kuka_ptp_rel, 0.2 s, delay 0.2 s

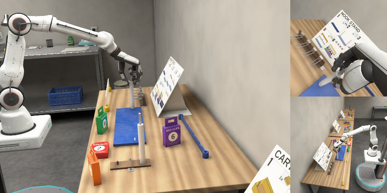R joints -15 9 102 -2 36 -21, 659 195 183, 2 0 -100, 93 36 2, 18, tips 20 46 176, 39 83 177, 8 89 178, -14 59 88, -31 57 80. Torso joints 403. Base. Camera 607 -1439 616, 8 95 -31, 99 -10 -5

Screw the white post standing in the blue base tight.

GRIP(0.0)
SET_thumb({thumb_x 4.7, thumb_y 12.6, thumb_z -2.5})
SET_index({index_x -5.0, index_y -5.4, index_z -1.4})
SET_middle({middle_x -1.7, middle_y -8.4, middle_z -2.1})
